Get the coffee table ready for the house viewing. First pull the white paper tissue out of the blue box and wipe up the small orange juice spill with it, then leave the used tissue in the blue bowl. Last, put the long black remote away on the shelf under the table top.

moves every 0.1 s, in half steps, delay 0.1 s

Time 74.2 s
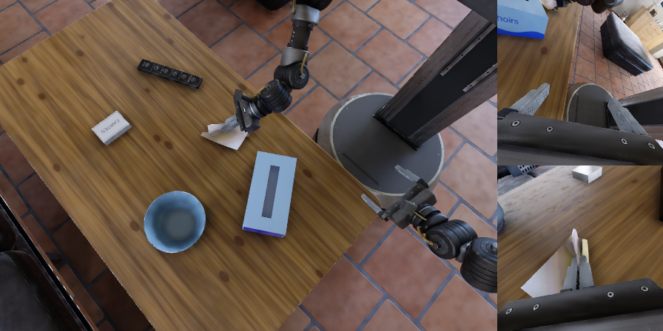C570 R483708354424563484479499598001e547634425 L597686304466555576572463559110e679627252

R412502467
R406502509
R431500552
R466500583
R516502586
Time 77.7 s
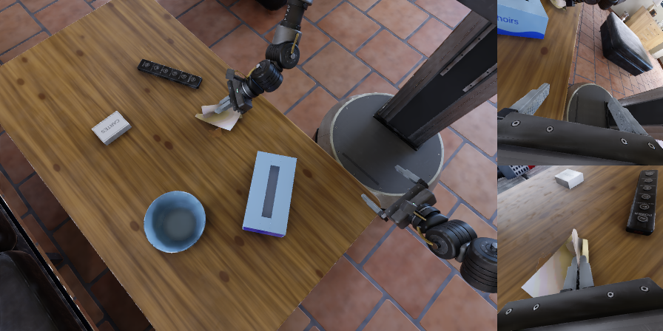C570 R479708375425563483479500598001e545628438 L597686304466555576572463559110e679627252

R520502516
R509502505
hold
hold
R506502496
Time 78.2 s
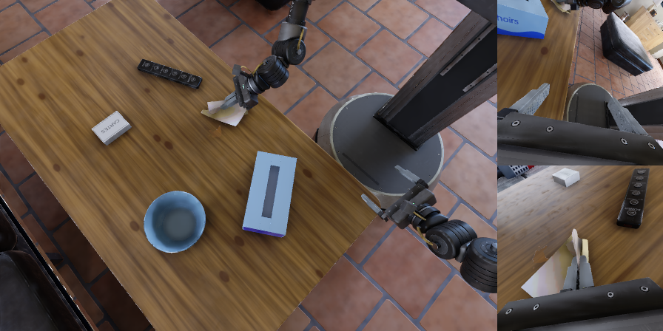C570 R482708378424563483479500598001e546627442 L597686304466555576572463559110e679627252

R515502476
R526502450
R534502421
R530502404
R496502403
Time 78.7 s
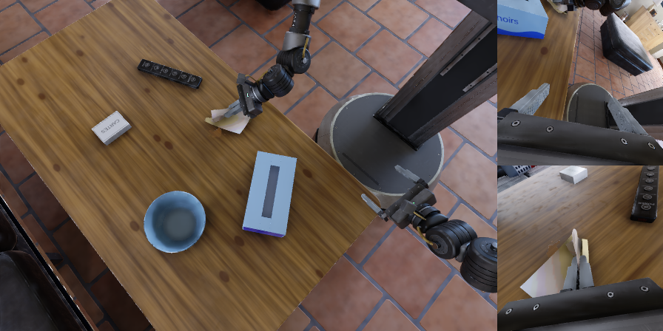C570 R486708365424563484479500598001e548632433 L597686304466555576572463559110e679627252

R457502417
R423502449
R409502487
R418500534
R442500567
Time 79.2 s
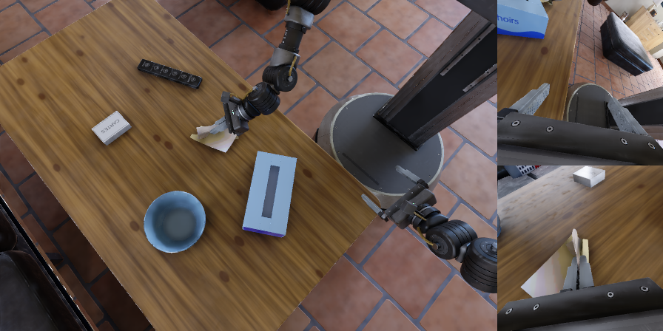C570 R470708357424563484479500598001e543632422 L597686304466555576572463559110e679627252

R491500586
R538502579
R576502555
R593500520
R590502475
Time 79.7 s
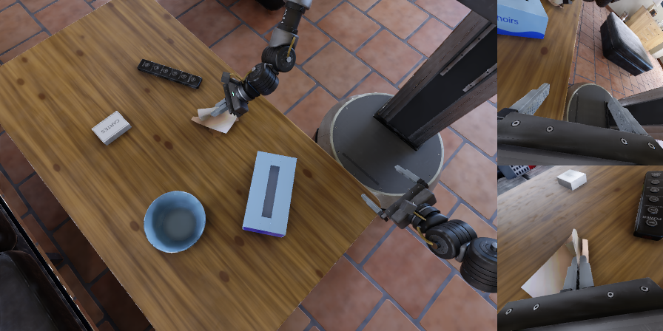C570 R479708372425563483478500598001e545629437 L597686304466555576572463559110e679627252

R568502439
R524502415
R478502414
R434502434
R412502467
